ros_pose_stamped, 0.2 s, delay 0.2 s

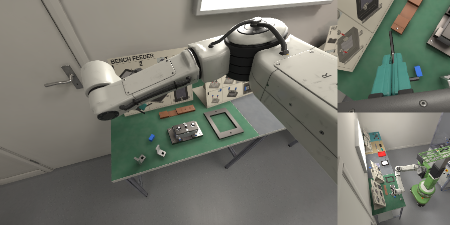R 886 139 177, 29 -40 -87, -81 -59 0, 5. Base. Head -22 50. Camera 514 167 566, 59 -23 -77, -37 -93 0
pose: {position: {x: 0.8861, y: 0.1391, z: 0.1769}, orientation: {x: 0.862, y: -0.437, z: 0.228, w: 0.118}}
gripper: {position: 0.0048}
base: {forward: 0.0000, left: 0.0000, turn_left: 0.000}
head: {pan: -0.377, tilt: 0.881}

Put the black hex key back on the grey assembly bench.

pose: {position: {x: 0.9108, y: 0.1973, z: 0.1405}, orientation: {x: 0.832, y: -0.355, z: 0.393, w: 0.167}}
gripper: {position: 0.0003}
head: {pan: -0.379, tilt: 0.879}
